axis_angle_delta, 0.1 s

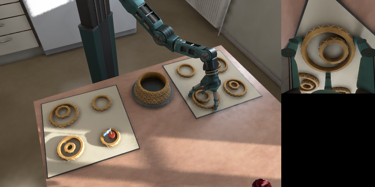R 683 -172 18, 0 0 -100, -78 62 0, 148, tips 0 -85 152, 72 42 152, -73 42 152. Base. Camera 710 -991 948, -29 56 -78, 89 46 0

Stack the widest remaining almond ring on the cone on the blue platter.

position: 0.0 0.0 0.0; thumb: 0.0 0.4 0.1; index: 0.2 0.1 0.0; middle: -0.1 0.1 0.0
base: 0.0 0.0 0.0
